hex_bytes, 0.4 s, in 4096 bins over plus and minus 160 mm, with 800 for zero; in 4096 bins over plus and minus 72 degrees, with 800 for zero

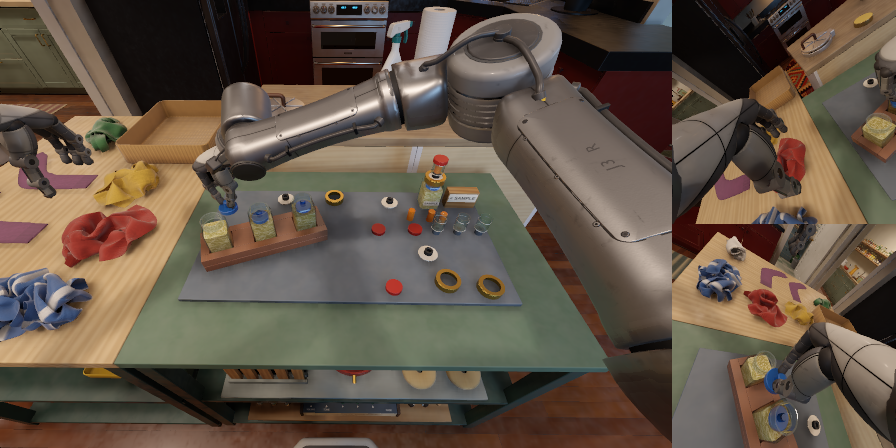R -242 403 461, 0 100 -1, -89 1 46, 3, tips 16 37 134, 17 62 135, 7 48 70, -11 45 63. L -478 294 410, -1 100 0, 10 0 -100, 78, tips 11 -4 134, 25 -97 136, 7 -98 135, -11 -98 131. Base. Head 0 46. Camera 600, 0 72 69, 100 0 0

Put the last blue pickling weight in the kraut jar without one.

91D9E88BF7FD80487BFF6800800800800800800800800800800800800800800800800800800408800800800800800800800800800800800800800800800800800
